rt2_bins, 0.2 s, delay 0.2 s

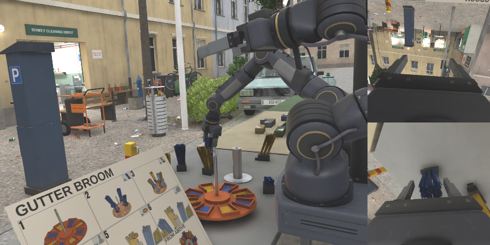R 624 -397 96, 28 -19 -94, -77 54 -34, 76. L 216 316 500, 97 -17 -19, 17 98 0, 110. Base. Camera -47 905 473, 52 -84 -18, -85 -52 -6

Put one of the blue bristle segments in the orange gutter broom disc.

0 128 128 127 128 128 128 136 128 128 128 128 128 128 0 128 128 128
